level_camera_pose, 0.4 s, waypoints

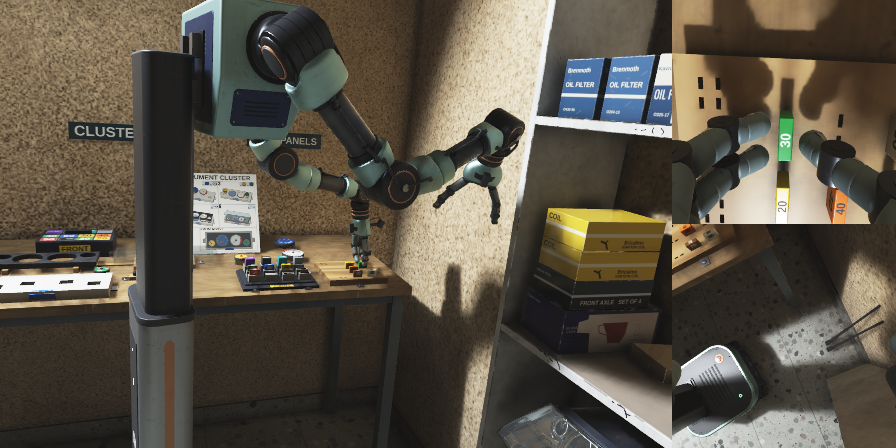R 349 245 1239, -12 90 42, 99 15 -4, 126, tips 0 -75 146, 12 74 147, -12 74 147. L 126 513 1605, 12 99 4, 31 0 -95, 18, tips 0 18 146, 12 -17 147, -12 -17 146. Base. Camera 561, 2 24 97, 100 -7 0
R587561560488590542599515496126t500500500i500500500m500500500 L532628651512599504531500405018t500500500i500500500m500500500 B500500500

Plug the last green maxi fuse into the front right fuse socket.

L532629651512599504531500405016t500497500i500502500m500502500
